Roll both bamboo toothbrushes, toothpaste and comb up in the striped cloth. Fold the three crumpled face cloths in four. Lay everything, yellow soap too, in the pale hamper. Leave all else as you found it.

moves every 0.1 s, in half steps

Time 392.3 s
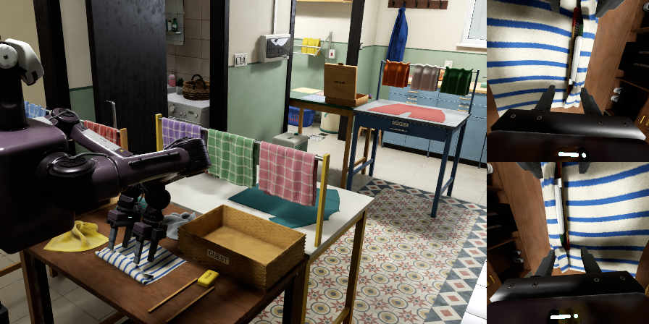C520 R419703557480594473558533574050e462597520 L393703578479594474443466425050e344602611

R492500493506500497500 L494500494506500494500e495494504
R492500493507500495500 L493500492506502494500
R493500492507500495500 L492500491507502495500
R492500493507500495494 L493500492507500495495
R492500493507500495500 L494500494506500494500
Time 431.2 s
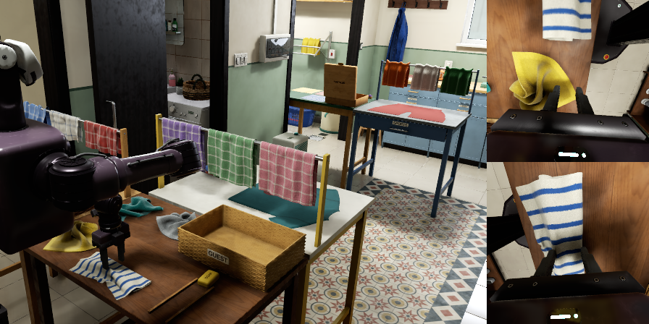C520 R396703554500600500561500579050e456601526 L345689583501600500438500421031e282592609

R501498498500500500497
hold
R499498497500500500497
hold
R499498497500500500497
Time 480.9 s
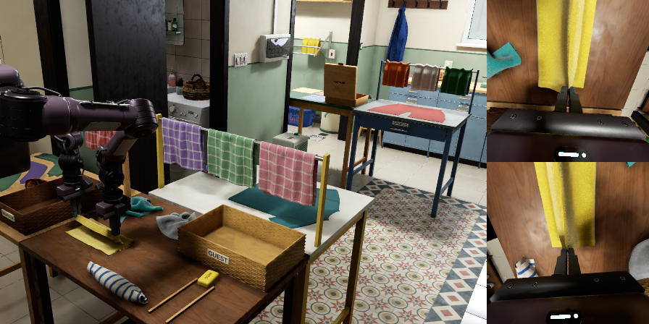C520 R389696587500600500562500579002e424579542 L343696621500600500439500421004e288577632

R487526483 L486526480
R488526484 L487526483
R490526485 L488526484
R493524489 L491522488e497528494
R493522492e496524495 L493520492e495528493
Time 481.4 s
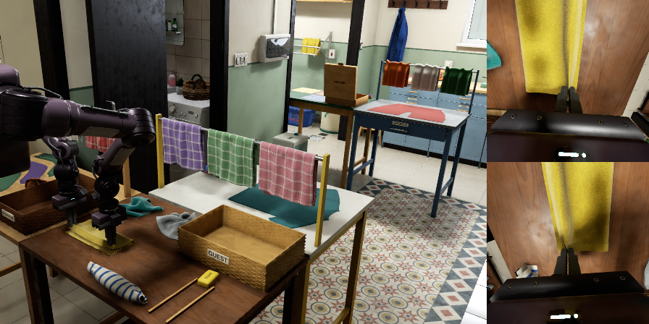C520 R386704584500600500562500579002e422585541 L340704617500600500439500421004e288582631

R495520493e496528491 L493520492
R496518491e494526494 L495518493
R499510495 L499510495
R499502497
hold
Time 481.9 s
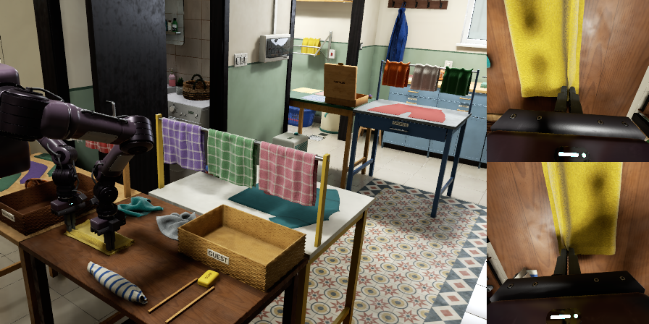C520 R385707583500600500562500579002e422589540 L339708616500600500439500421004e288585630

hold
R500502496 L498502496
R500506493 L497504494
R500508493 L497504494
R501508494 L497504494
hold
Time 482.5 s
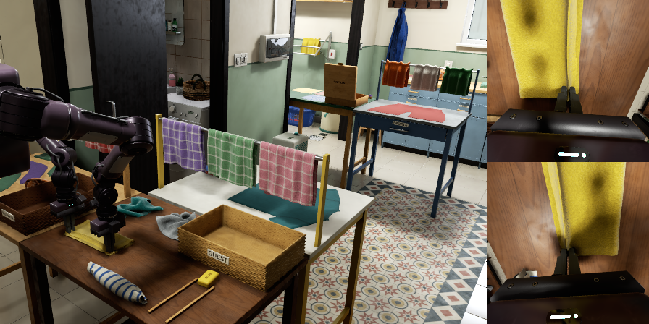C520 R385709582500600500562500579002e422590540 L339709615500600500439500421004e288586630

hold
R500500496
hold
R500500496500500500522 L499500497500500500520
hold
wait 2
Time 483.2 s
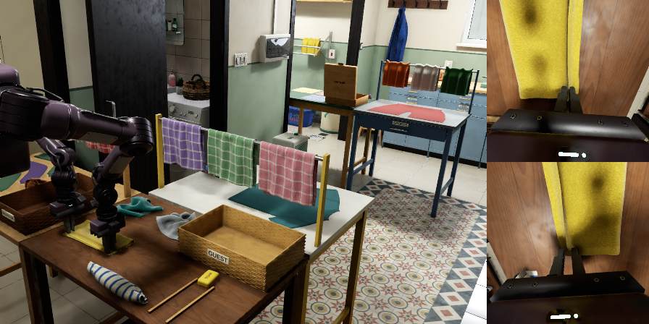C520 R385709582500600500562500579020e422590539 L338709615500600500439500421010e287586630

R501500498
hold
hold
hold
R501494498 L498492499
R502486497 L498486499
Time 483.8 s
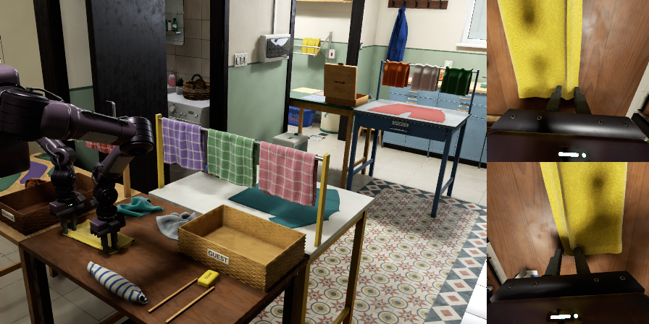C520 R385708582500600500562500579024e422590539 L338708615500600500439500421024e287586630

R502482497 L498482499
R502482497 L498482499
R504478500 L497476505
R507472504 L497472512
R509470505 L497470512
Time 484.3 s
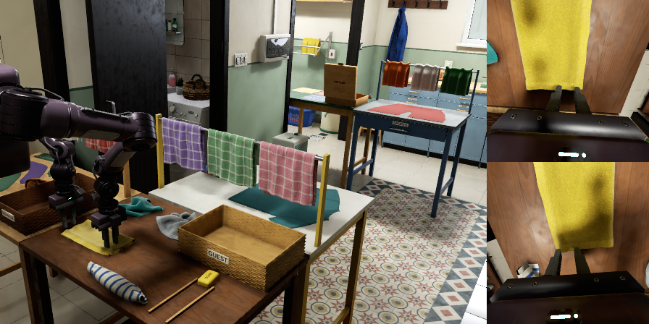C520 R387702583500600500562500579024e424586539 L337702617500600500439500421024e284582631

R507472504 L496472511
R505482503 L498482508
hold
hold
L501498498
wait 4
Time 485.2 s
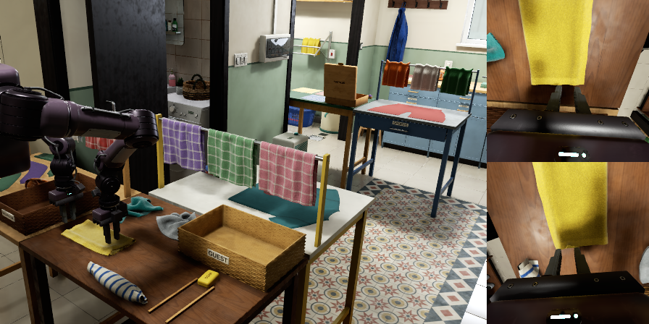C520 R387699584500600500562500579024e426584538 L337699619500600500439500421024e282580632

R494496503500486500500 L494488506
R488492509500474500503 L488476516
R488488512500470500500 L486472520
R488488512500470500500 L485474517
R488490512500470500500 L484472519501500503500
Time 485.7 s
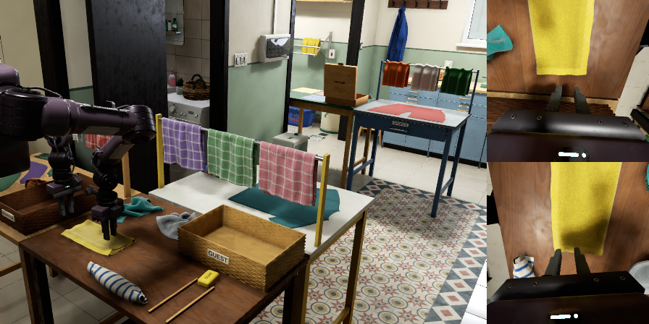C520 R384697587500600500541500591027e423582542 L334693624500600500439500421024e277576632

R488490512501470498504e483482520 L487472518
R490490510501470498500 L489472519
R487490511500468500500 L487474518
R488488512500470500500 L486474520e486478501
R488490512502470501503 L487474518
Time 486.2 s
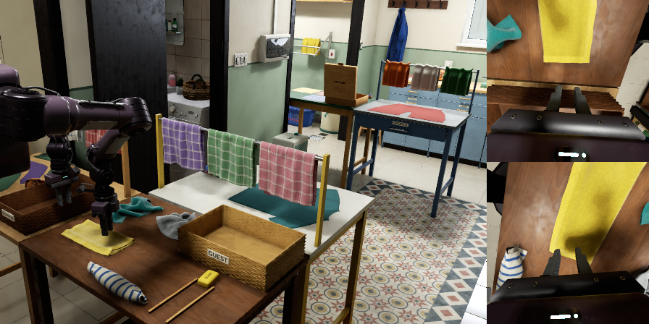C520 R381695591501600500512500599031e419578547 L330686630500600500439500421024e272571632

R487496514502468501500e483502513 L492478514
R486500515500468500500e482512511 L498484511
R485504514500468500500 L500488512
R483506513500466500504 L500488512
R485504514500466500500e476508514 L500488512
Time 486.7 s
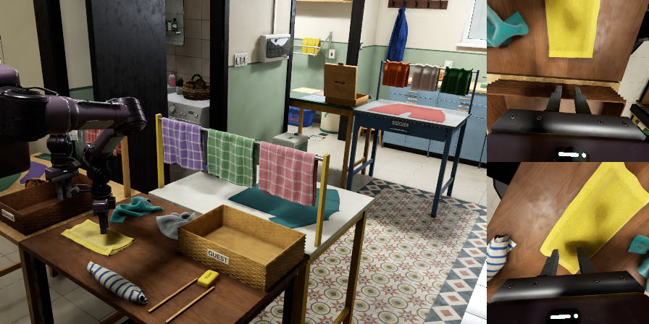C520 R377696596500600500480500598035e414579550 L330682634499600500439500421024e270569632

R484502516500468500500e478514510 L498488511
R485504514500468500500e478510510 L499486509
R485504514502466501503 L501486510
R485504514502466501500 L501488510
R486502515500468500500e474508513 L498488511
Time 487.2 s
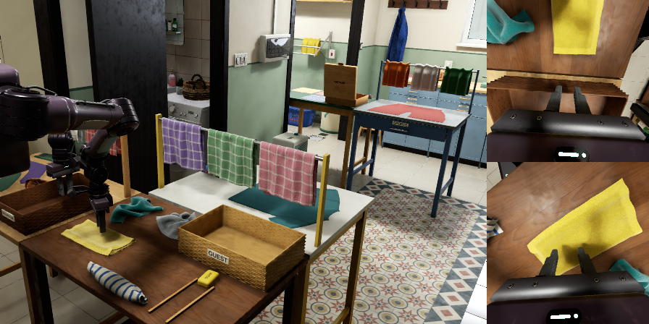C520 R373697600500600500450500587038e408580553 L330679637499600500439500421024e269567632

R485502514500468500500e476516509 L498486511
R485504514500466500503e478518506 L500486512
R484504516501466498500e473518507 L501486510
R486506515501470498500e474518505 L501488510
R490512510502478501500e480520502 L500492507
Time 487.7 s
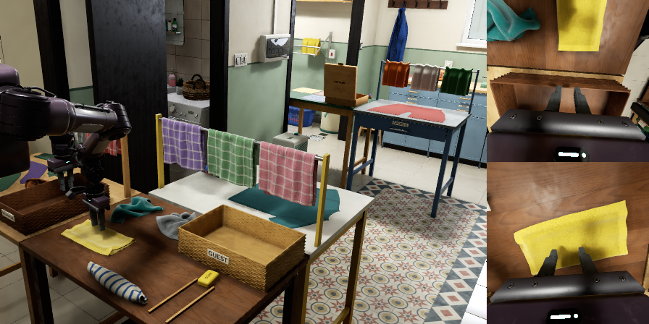C520 R369699605500600500426500568041e402584555 L329676641499600500439500421024e269566632

R493520505502486501500e482526499 L500494504
R494524503500490500500e476532498 L502494504
R494524503500492500500e476532498 L503496502
R497514501500494500500e482520499 L500498500
hold
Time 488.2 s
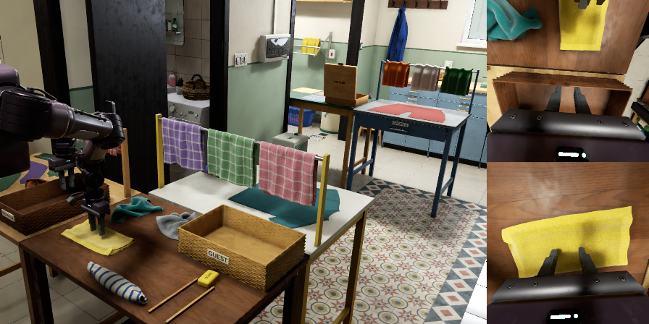C520 R367704607500600500421500561041e398591554 L330676642499600500439500421024e269565632

hold
L500498496
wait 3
R502498497
hold
L500498496
hold
hold
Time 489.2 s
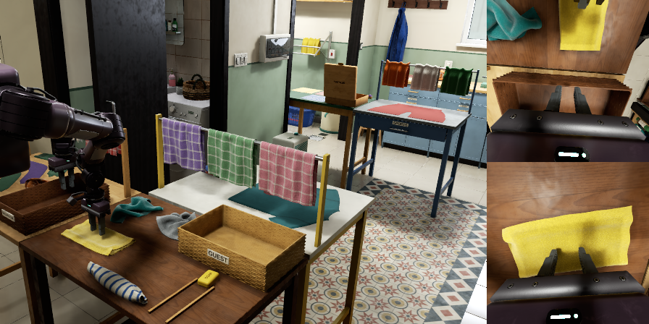C520 R367704607500600500421500561041e398591554 L330676642499600500439500421024e269565632

R499508497502496501500
R498518496502492501500
R498518496501494498500e481524496
R499514497e484524495
R500508496
